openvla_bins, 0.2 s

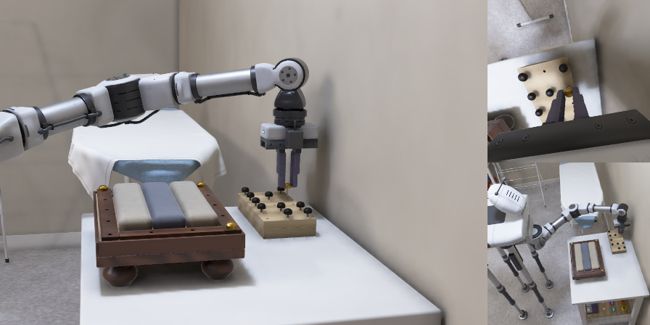R 92 39 1343, -2 98 20, 97 -3 24, 15. Base. Camera 384, 2 -98 -20

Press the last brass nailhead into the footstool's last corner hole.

123 116 119 128 128 128 0 128 128 128
